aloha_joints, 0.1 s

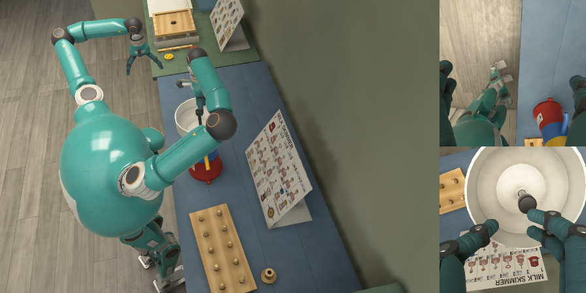R joints 128 50 -83 100 127 -90 18, 363 -38 425, -2 2 -100, 53 85 1, 34, tips 0 -26 146, 12 25 146, -12 25 147. L joints 96 109 -79 116 -70 91 3, 333 425 321, 0 0 -100, 90 -43 0, 126, tips 0 78 143, 12 -78 145, -12 -78 145. Torso joints 485. Base. Camera -130 -961 1470, 33 54 -78, 83 -56 -4
[1.683, 1.900, -1.382, 2.029, -1.225, 1.589, 0.056, 1.00, 0.000, 0.078, 0.143, 0.012, -0.078, 0.145, -0.012, -0.078, 0.145, 2.241, 0.880, -1.456, 1.740, 2.212, -1.575, 0.314, 0.27, 0.000, -0.026, 0.146, 0.012, 0.025, 0.146, -0.012, 0.025, 0.147, 0.485, 0.000, 0.000, 0.000]

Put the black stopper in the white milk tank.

[1.681, 1.898, -1.384, 2.029, -1.226, 1.588, 0.057, 1.00, 0.000, 0.079, 0.144, 0.012, -0.077, 0.145, -0.012, -0.077, 0.145, 2.233, 1.033, -1.445, 1.813, 2.227, -1.628, 0.252, 0.28, 0.000, -0.026, 0.145, 0.012, 0.026, 0.146, -0.012, 0.025, 0.147, 0.486, 0.000, 0.000, 0.000]
